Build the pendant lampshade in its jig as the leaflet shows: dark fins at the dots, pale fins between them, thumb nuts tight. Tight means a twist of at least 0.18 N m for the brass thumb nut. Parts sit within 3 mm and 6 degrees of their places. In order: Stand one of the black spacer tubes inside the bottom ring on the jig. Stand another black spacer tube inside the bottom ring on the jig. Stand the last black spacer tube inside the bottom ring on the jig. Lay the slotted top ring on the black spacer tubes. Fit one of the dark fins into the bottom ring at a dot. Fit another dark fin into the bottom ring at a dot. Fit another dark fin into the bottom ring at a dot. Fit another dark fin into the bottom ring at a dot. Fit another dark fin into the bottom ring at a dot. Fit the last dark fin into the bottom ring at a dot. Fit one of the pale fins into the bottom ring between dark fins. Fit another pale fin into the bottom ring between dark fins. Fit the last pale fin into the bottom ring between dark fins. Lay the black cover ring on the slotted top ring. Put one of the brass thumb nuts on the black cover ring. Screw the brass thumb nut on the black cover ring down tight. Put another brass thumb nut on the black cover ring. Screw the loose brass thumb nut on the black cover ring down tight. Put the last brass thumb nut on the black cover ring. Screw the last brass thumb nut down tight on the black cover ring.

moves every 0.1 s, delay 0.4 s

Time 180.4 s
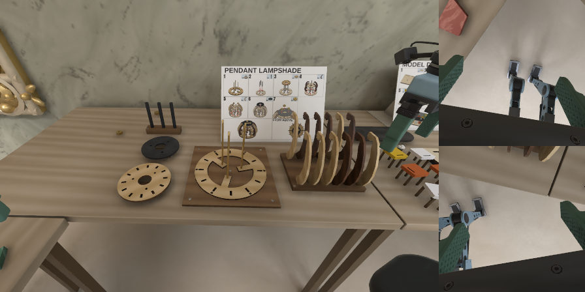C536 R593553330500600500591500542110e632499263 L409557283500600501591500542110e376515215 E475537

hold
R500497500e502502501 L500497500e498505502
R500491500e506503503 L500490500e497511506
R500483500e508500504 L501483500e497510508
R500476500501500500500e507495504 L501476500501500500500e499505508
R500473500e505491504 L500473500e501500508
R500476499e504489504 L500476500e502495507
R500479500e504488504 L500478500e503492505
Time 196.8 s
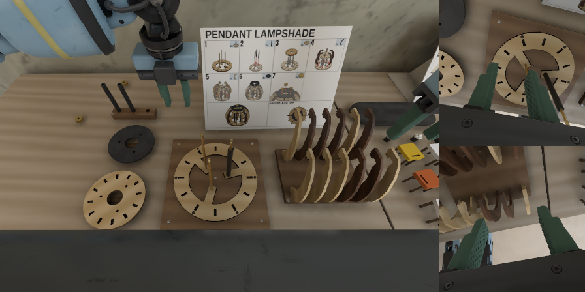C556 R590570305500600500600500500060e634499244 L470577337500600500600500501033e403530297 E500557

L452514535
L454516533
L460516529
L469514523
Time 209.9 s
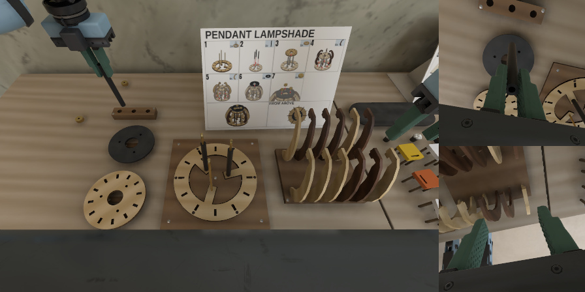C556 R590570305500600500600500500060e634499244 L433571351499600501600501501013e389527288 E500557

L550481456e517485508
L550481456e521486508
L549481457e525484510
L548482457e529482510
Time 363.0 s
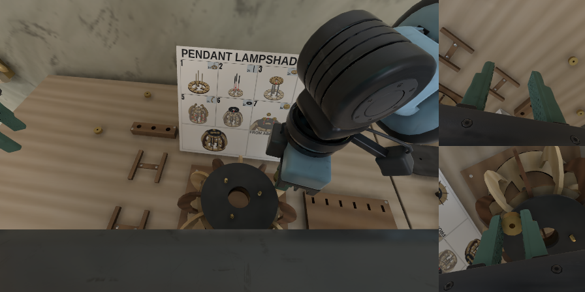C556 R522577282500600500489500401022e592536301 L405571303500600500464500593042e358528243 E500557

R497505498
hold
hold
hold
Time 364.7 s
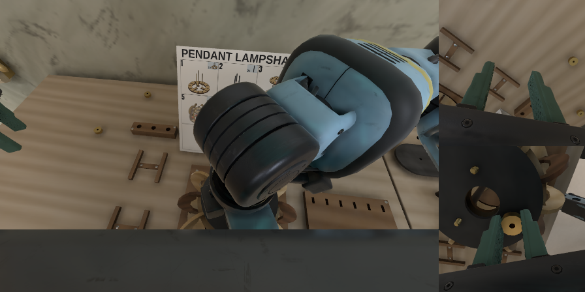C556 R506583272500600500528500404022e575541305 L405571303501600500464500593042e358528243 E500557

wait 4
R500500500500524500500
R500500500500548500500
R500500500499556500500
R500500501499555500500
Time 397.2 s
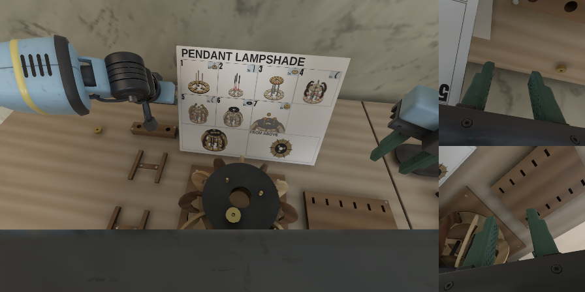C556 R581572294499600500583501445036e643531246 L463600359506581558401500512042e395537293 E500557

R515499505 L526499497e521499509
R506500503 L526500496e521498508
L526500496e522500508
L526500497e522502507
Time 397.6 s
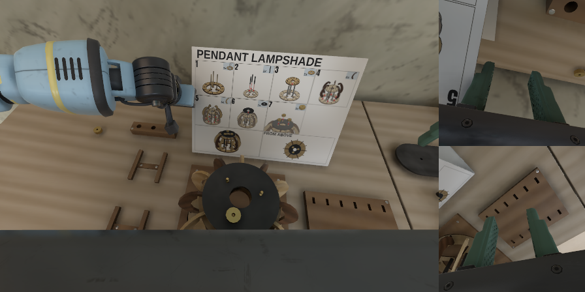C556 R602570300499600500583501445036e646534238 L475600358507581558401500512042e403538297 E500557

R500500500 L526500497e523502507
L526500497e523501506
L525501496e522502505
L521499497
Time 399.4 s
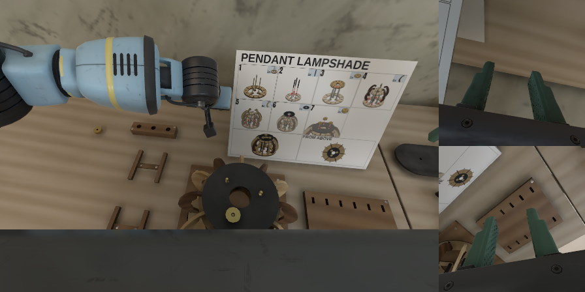C556 R605571301500600500583500445036e646534238 L490600354506585552401500512042e413538301 E500557

L439509496478488501500
L439516498488487501500
L441520500496487501500
L441523501499487500500
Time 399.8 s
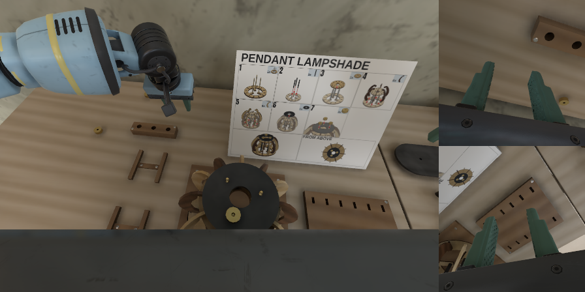C556 R605571301500600500583500445036e646534238 L464600352501599516400501502042e402536297 E500557

L442523501500488500500
L443522501500489501500e478506483
L444520502500490501500e482504485
L446517502500492500500
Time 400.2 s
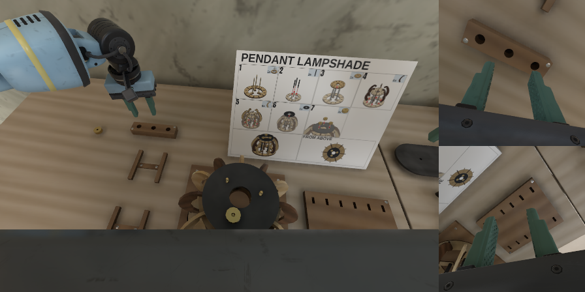C556 R605571301500600500583500445036e646534238 L437607351500600500402500482042e390541290 E500557

L453514501500494500500
L462511501500496501500
L475507501
L486503501501499500500
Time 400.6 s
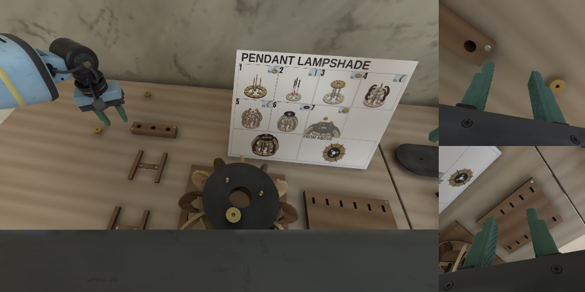C556 R605570301500600500583500445036e646534238 L412617352500600500406500466042e381544282 E500557

L494501500
hold
hold
hold
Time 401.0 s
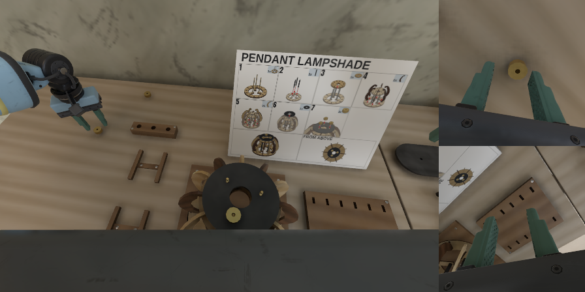C556 R605570301500600500583500445036e646534238 L398621352500600500408500462042e379545280 E500557

L500503500500506500500
L500506500500513500500
L500510500499516500500
L500513500500515500500
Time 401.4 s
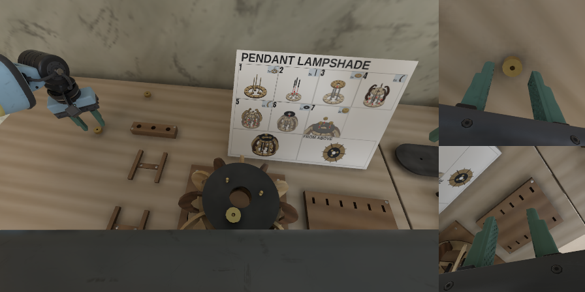C556 R605570301500600500583500445036e646534238 L396621352500600500408500461042e379545280 E500557

L500512500500509500500
L500509500500503500460
L500505500500500500460
L500502500500500500465
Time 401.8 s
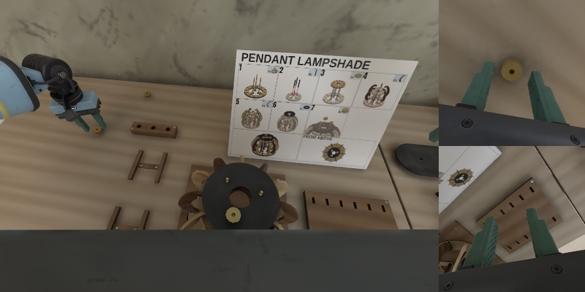C556 R605570301500600500583500445036e646534238 L396625352500600500402500482042e380548280 E500557

hold
L501498500
L502492499
L506484496500499500500
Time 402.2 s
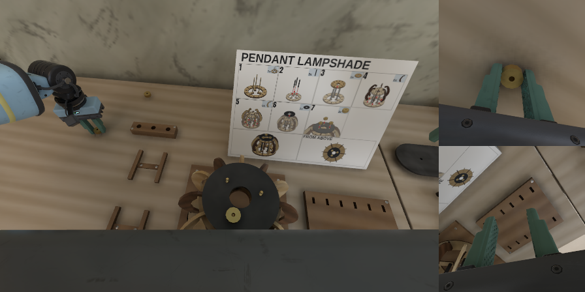C556 R605570301500600500583500445036e646534238 L396628352500600500401500484022e380549281 E500557

L519479489500496500500
L534477481500494500500
L544474475500492500500e493484494
L548472472500491500500e496483497
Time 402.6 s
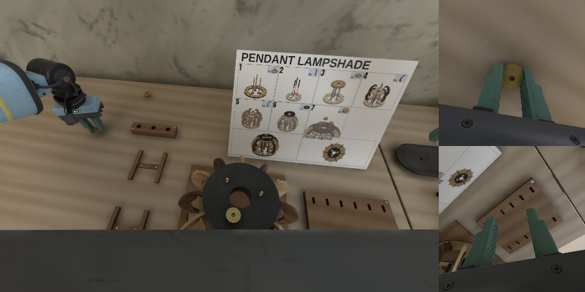C556 R605570301500600500583500445036e646534238 L398624351500600500401500484022e379547280 E500557

L550470471499491500500
L551471470499491499500
L551470471499491499500
L551471471499491500500
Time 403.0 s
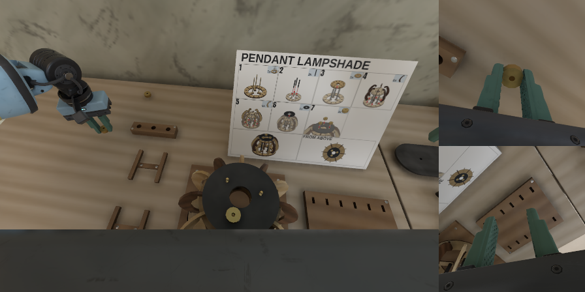C556 R605571301500600500583500445036e646534238 L415613341500600501404500473022e376541277 E500557

L551471471499491500500e516485515
L552471471500491500500
L552473471500491500500
L552477470499491500500
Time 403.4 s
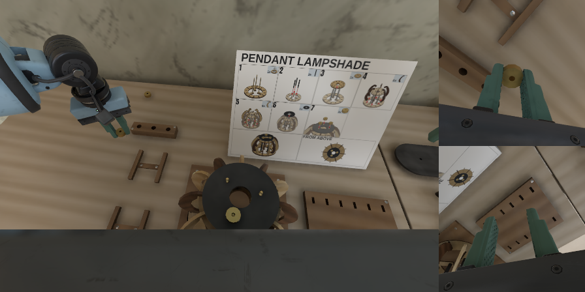C556 R605571301500600500583500445036e646534238 L438600328500600500408500460022e379536280 E500557

L554481469499491499500e533486522
L555484469500490499500
L555486468500490500500
L555487468500490500500
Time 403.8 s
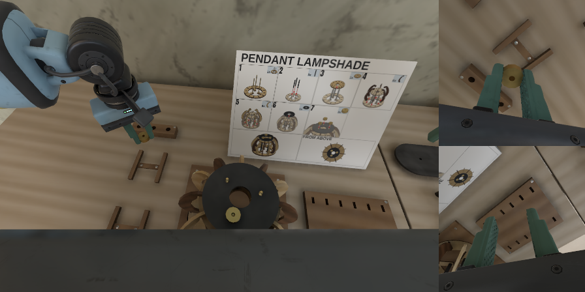C556 R605571301500600500583500445036e646534238 L461589315500600500415500448022e389530289 E500557

L555488468499490500500
L555487468499490500500e556486513
Re500498499 L555487468500490499500e558484509
L553488469500490499500e557486503
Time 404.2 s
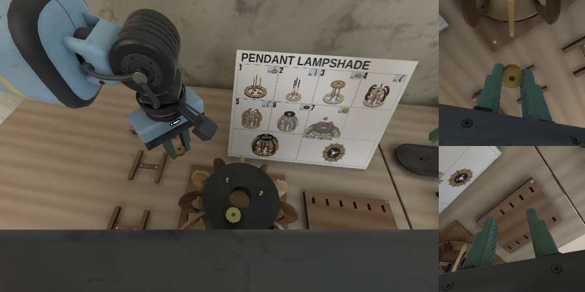C556 R605570301500600500583500445036e646534238 L485582301500600500423500436022e409524298 E500557

L546492474500492499500
L536498479500494500500
L523502487500496500500
L511505494
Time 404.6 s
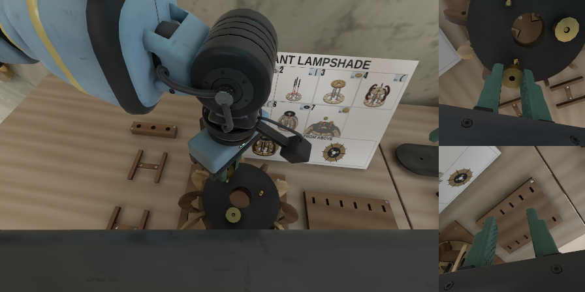C556 R605570301500600500583500445036e646533238 L509577287500600500434500425022e434518302 E500557

L503504499
L500502500500500499500
hold
hold
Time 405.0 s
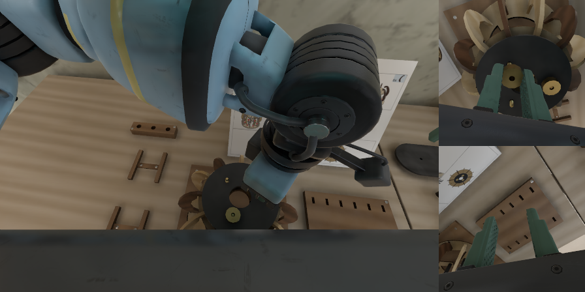C556 R605571301500600500583500445036e646533238 L521577281499600500439500421022e447517302 E500557

hold
L499501501
L498503502
L497505503
L497504503
L498504503
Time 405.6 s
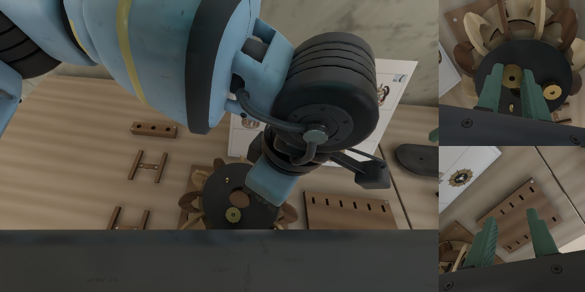C556 R605571301500600500583500445036e646533238 L521578281500600500439500421022e447517302 E500557

L499505501
L499505500
L500505500
L500505500
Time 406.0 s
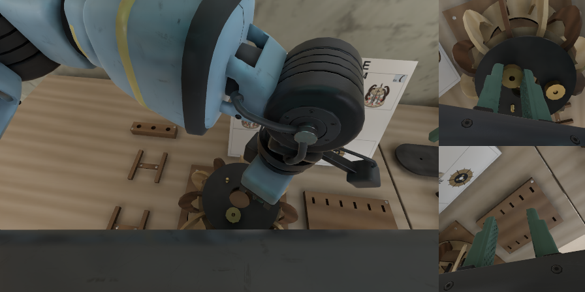C556 R605571301500600500583500445036e646533238 L520579282500600500439500421022e445518302 E500557

L500506500
L500505500
hold
hold
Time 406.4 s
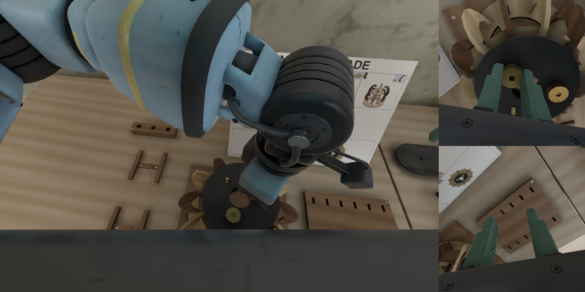C556 R605571301500600500583500445036e646533238 L519582282500600500439500421022e445520302 E500557

L500502500500524500500
L500502500500548500500
L500502500500556500500
L500502500500556500500
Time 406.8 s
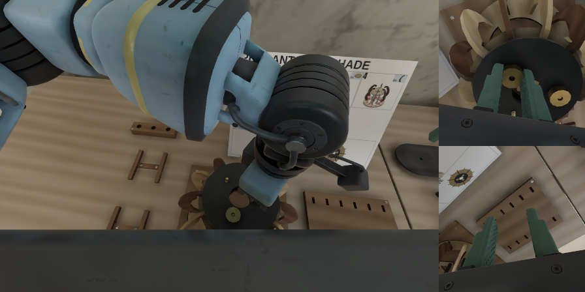C556 R605571301500600500583500445036e646533238 L520583282500600500439500421022e446520303 E500557

L500502500500557500500
L500502500500557499500
L499502500500557499500
L499502500500557499500
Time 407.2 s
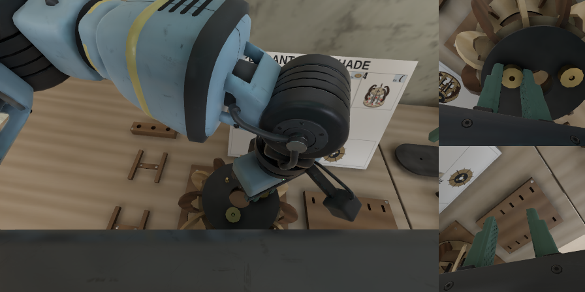C556 R605571301500600500583500445036e646533238 L520583282500600500403500476022e446524303 E500557

L499502500500557500500
L499502500500558500500e501503500
L499502500499557499500
L499502500499557500500
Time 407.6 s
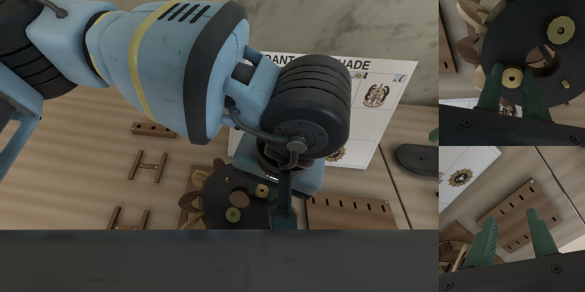C556 R605571301500600500583500445036e646533238 L519583282500600500418500557022e446527304 E500557

L499502500500557500500
L499502500500556499500
L499502500499557500500
L499502500499557500500
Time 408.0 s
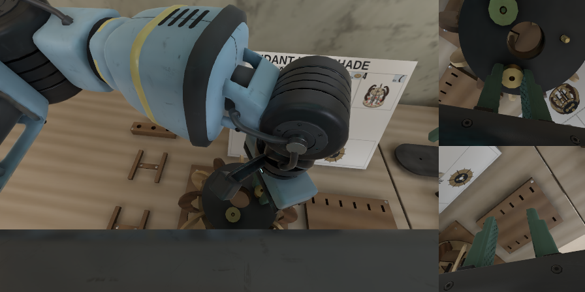C556 R605571301500600500583500445036e646533238 L520583282500600500490500599022e446529304 E500557

L499502500500558500500
L499502500500558500500
L499502500499557500500
L499502501499557500500
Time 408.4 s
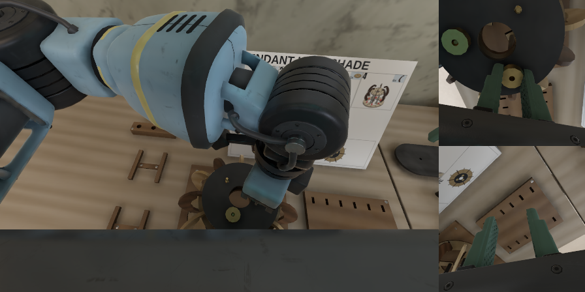C556 R605571301500600500583500445036e646533238 L520583282500600500568500573022e446532304 E500557

L500502501500557500500
L500502500500557499500
L500502500499557499500
L500502500500557500500e500501500
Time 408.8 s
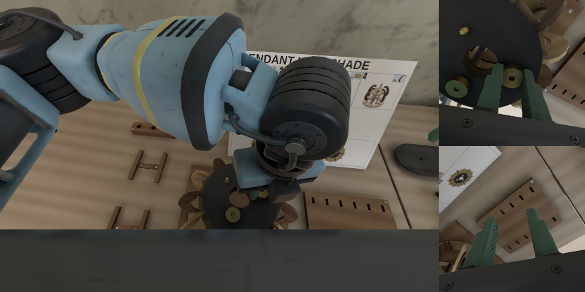C556 R605571301500600500583500445036e646533238 L519583282500600500600500496022e446534304 E500557

L500502500500557500500
L500502500499553500510
L500502500500533500500
L500501500500511499500
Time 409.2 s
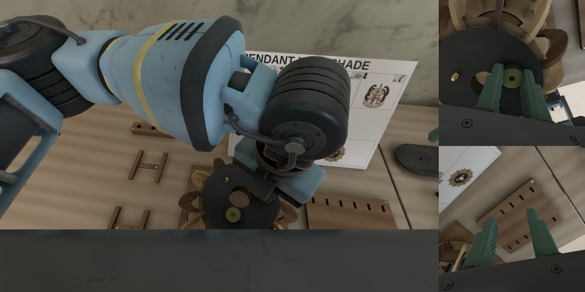C556 R605571301500600500583500445036e646533238 L519583282500600500562500422022e446535304 E500557

L500500500
L500500500500496500500
L500500500500476501500
L500500500500453501500
